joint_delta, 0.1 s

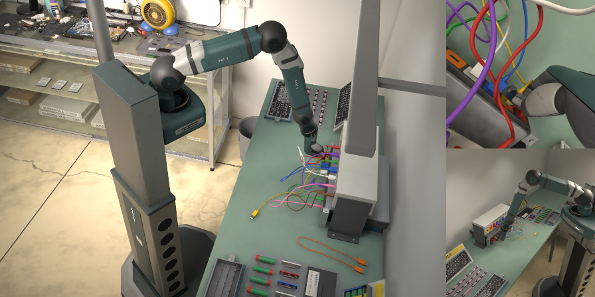R joints 31 66 95 -7 -158, 557 -323 76, 61 -62 -48, -20 47 -86, 0, tips 43 63 110, 17 61 124, 5 40 64. Torso joints 838. Base. Camera -528 -980 1255, 46 56 -69, 77 -64 0

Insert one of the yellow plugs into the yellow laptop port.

R506509479503479500t491502501i502490497m500500500 B500500500
